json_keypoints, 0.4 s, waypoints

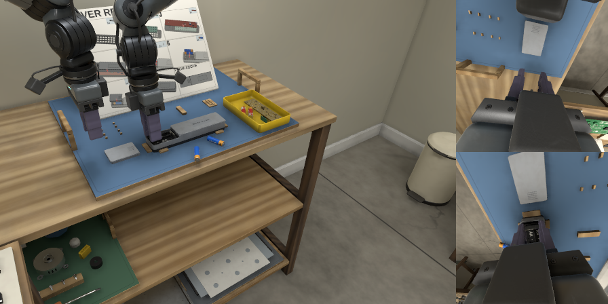R 275 103 53, -12 0 -99, 99 0 -12, 29. L 276 241 109, 0 1 -100, -100 0 0, 31. Base. Camera -412 356 530, 65 -47 -60, -56 -83 4
{"right": {"points": [289.5, 103.6, 171.8, 251.1, 103.1, 55.6, 299.4, 103.2, 49.8]}, "left": {"points": [276.9, 240.2, 228.7, 250.8, 241.0, 108.8, 302.1, 241.1, 108.6]}, "base": [0.0, 0.0, 0.000]}

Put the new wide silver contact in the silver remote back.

{"right": {"points": [274.5, 103.7, 168.0, 263.4, 103.3, 48.0, 283.9, 103.4, 47.9]}, "left": {"points": [276.8, 240.1, 228.7, 250.8, 240.9, 108.8, 302.0, 241.0, 108.6]}, "base": [0.1, 0.0, 0.000]}
